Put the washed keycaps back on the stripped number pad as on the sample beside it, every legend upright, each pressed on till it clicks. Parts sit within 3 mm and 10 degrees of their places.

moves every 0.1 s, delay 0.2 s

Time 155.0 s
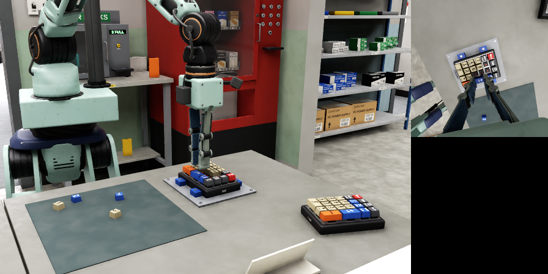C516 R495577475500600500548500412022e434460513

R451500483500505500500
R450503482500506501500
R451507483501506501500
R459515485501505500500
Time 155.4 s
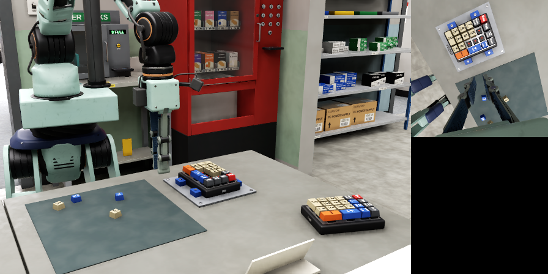C516 R474577467501600500541499409022e422454512

R468520488500504500500
R479517493500503501500
R486512496
R494506498
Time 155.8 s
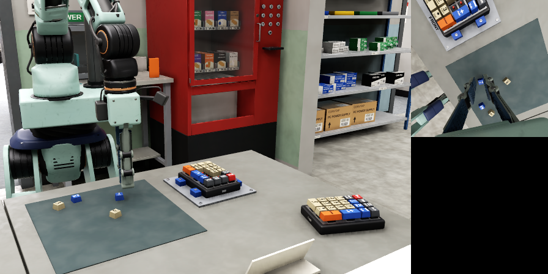C516 R459583461501600500535500406022e415453508

R498502499
hold
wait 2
R500502499
R500505499500501500500
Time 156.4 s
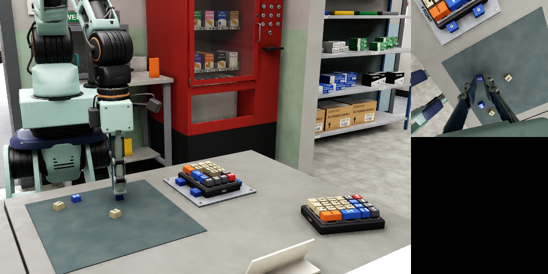C516 R455586460500600500533500406022e414454507

R500506499
R500504500
R500503500
hold
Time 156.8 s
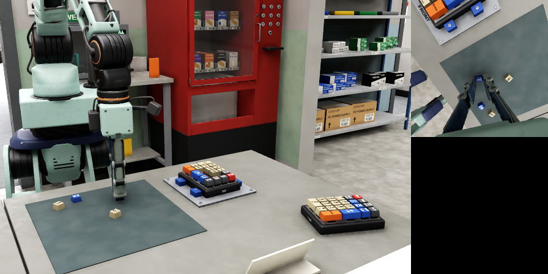C516 R455588460500600500533500405022e415455506

hold
R500500500500500500489
hold
hold
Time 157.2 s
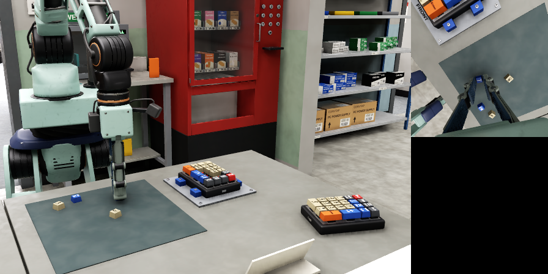C516 R455589460500600500533500405022e415456505

hold
hold
R500500500500500500496
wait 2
R500494500
R501488500500501500500
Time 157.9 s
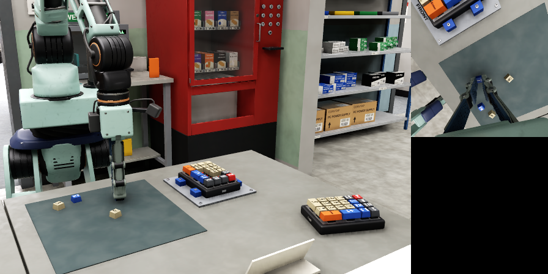C516 R455589460500600500533500405014e415456505

R505487501500507500500
R510488502500515500500
R516486504500524500500
R521484506500532500500
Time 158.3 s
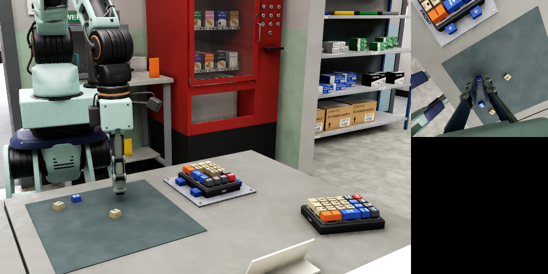C516 R455585460500600500528500404014e414454507

R524485506500537500500
R526488506500540500500
R527493506500542500500
R527497507500542500500
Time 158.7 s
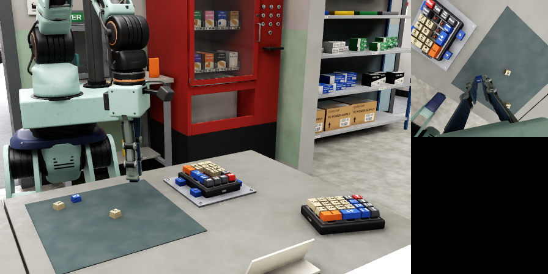C516 R464578462501600500483500401014e420452513

R527499507500542500500
R527499506500542500500
R527500506499542500500
R527500507499542499500
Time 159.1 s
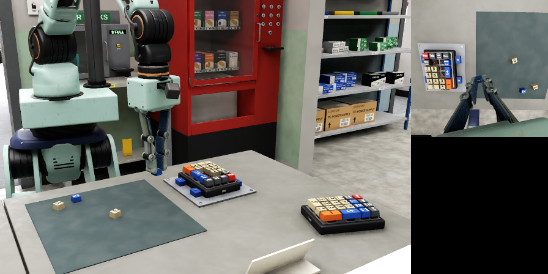C516 R476576465500600500427500431014e430454518

R527500507499542499500
R526500506500542499500
R527500506500542499500
R528500507500542499500e524513514
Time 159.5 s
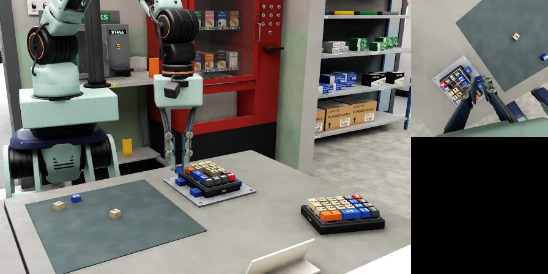C516 R486576468500600500402500480014e439457523

R527502507500542500500
R526503507500540500500
R522503506500535499500
R517502504499528499500
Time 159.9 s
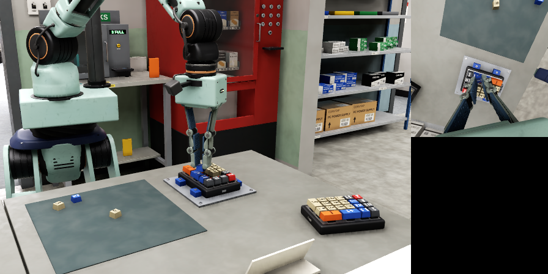C516 R499577471500600500414500550014e449463528

R512502503499519499500
R508502502500511499500
hold
R500500500500501500500
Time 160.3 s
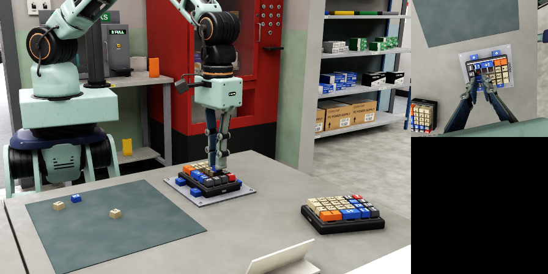C516 R507578473500600500443501582014e455468532

hold
hold
hold
R499505500500501501500
R499509500
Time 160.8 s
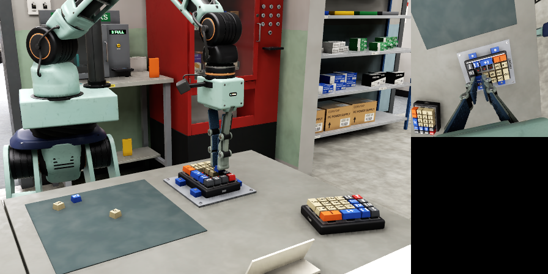C516 R508578474501600500447501585014e455468532

R499508500500501500500
R500505500
hold
R500501500500500500510
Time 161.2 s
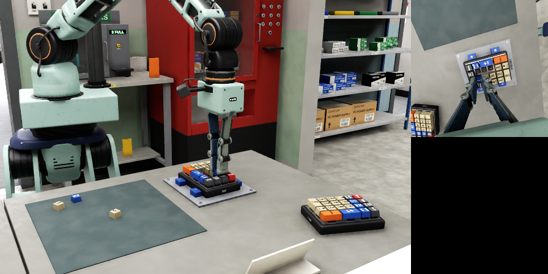C516 R508581474500600500448500585014e456469532

R500500500500500500506
hold
hold
hold
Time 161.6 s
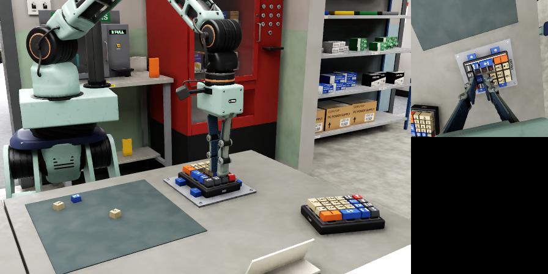C516 R508581474500600500448500585023e456470531

hold
R500498500
R500497500500500500486
R500497500
hold
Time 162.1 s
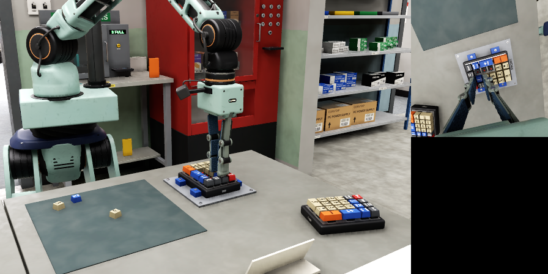C516 R508581474500600500448500585021e456470531

hold
hold
R500502500
R500505500
R500506500
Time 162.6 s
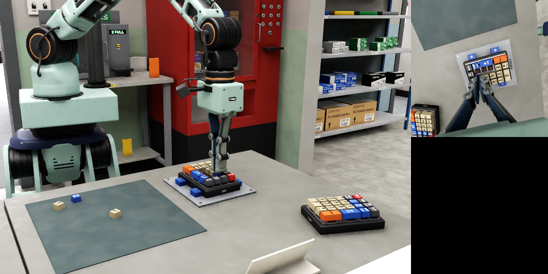C516 R508580474500600500448500585003e456469532

R500506500
R500507500
R500509500
R500510500501500500497
